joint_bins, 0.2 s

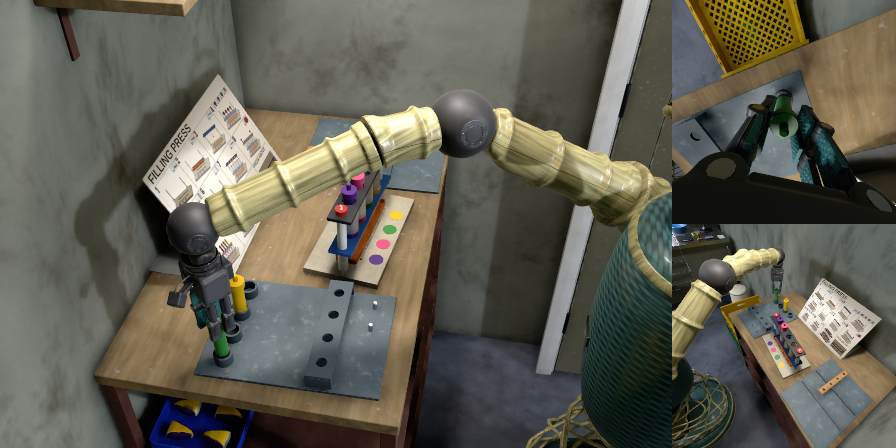R joints 128 -16 29 53 -14 -76 -21, 876 192 121, -1 -1 -100, 82 -58 -1, 31. Torso joints 476. Camera 405 997 1140, 21 -72 -66, -97 -25 -3

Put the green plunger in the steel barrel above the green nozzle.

136 131 129 126 130 119 126 56 128
